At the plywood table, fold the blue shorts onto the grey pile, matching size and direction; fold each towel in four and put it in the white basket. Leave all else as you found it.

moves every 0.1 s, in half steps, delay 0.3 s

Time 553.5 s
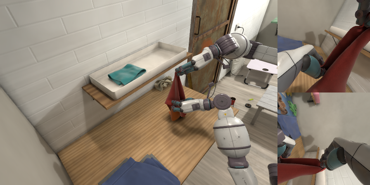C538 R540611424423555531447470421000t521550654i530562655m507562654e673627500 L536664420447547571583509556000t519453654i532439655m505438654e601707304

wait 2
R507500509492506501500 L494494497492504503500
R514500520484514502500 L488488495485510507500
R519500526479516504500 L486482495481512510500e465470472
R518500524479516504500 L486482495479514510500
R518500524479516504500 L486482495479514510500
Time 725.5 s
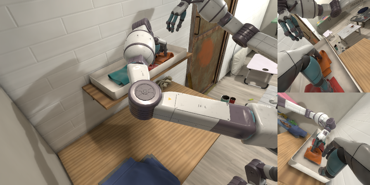C538 R551585522476597496425479437042t521527653i530589655m505590655e658601497 L519617479496600507428502431080t521511653i521375654m508446593e493594353

hold
L500492500
L498474502
L496458502t500495500i500504500
L494452501t500494501i500504501e507474511
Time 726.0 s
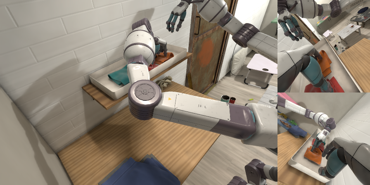C538 R551585522476597496425479437042t521527653i530589655m505590655e658601497 L519617479496600507428502431079t521510653i521375654m508446593e493594353

L492452501t500486503i500512503m500500497
L492452501t500498500i500497499m501500500
L492460501t500497499i500498498
L490468501t500497498i500499497
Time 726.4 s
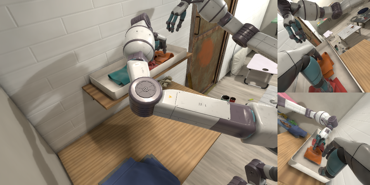C538 R551585522477597496425479437042t521527653i530589655m505590655e658601497 L518610479497600507428502431072t521506653i522382656m508446593e494592354

L492480499t500492500i500502498
Lt500490500m499500500
Lt500489500i500504499
Lt500490500i500507500
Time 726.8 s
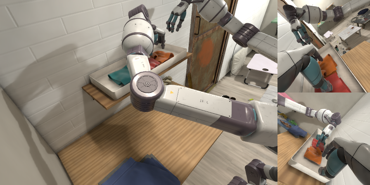C538 R551585522476597496425479437042t521527653i530589655m505590655e658601497 L516601479497600507428502431064t522500653i522385657m509446593e496588357

Lt500497500i500510500
Lt500497500i500511500
Lt500497500i500504500
Li500504500
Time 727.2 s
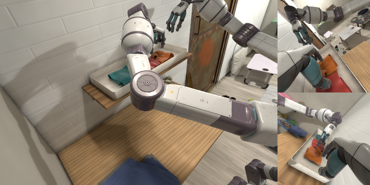C538 R551585522476597496425479437042t521527653i530589655m505590655e658601497 L516600479496600507428502431048t522487653i522391655m508446593e496588357

Li500504500
Lt500491499i501512499m501500496
L502506500t500501500i499500500m500500499
L506512501t500499500i499500500m500500501
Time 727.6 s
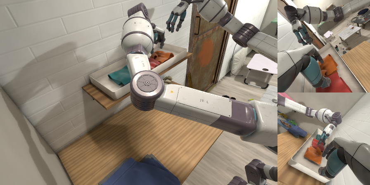C538 R551585522476597496425479437042t521527653i530589655m505590655e658601497 L516600479496600507428502431041t522484653i522400655m508446593e496588357

L510518503t500498500i500501500
L512520503500502500500t500493500i501506500e498504496
L510520501t500490500i501509500
L510518501t500489500i501510500
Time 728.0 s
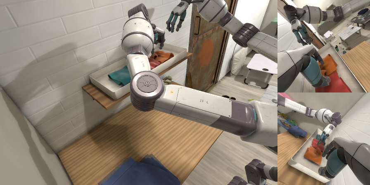C538 R551585522476597496425479437042t521527653i530589655m505590655e658601497 L516601479496600507428502431036t522481653i521404655m508446592e496588357

L510520501t500490500i501511500
L510522503t499490500i500505500
L508522503t499491500i500505500
L506522503t500497500i501505500
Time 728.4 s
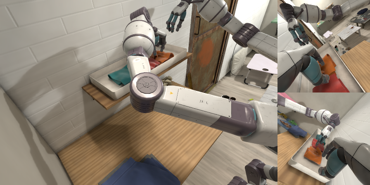C538 R551585522476597496425479437042t521527653i530589655m505590655e658601497 L518605479496600507427502432022t522472653i523413655m508446593e495589356

L506522503t500497500
L506524503t500496500i500505500
L506524503i500505500e498504498
L504524502t500496500i500505500
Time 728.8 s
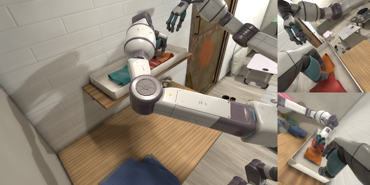C538 R551585522476597496425479437042t521527653i530589655m505590655e658601497 L520610480496600507427502432008t521461653i523421655m508446593e495591356

L499518508t501496499i501504499
L491510513t501488496i502512496m500500497
L484502518t500499500i500501500m501500500
L480500520t500498500i500502500m501500500
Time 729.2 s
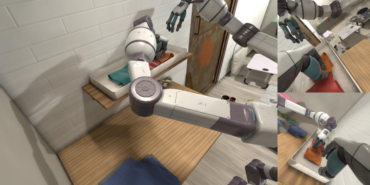C538 R551585522476597496425479437042t521527653i530589655m505590655e658600497 L521615481496600507427502432001t521457653i524427655m508446593e494593355

L480500520t501491497i502508497m500500498
L480500518t500503501i500497501m499500499
L480500518t500501500i500499500m499500501
L480500520t500496499i500504499m500500499e508490521
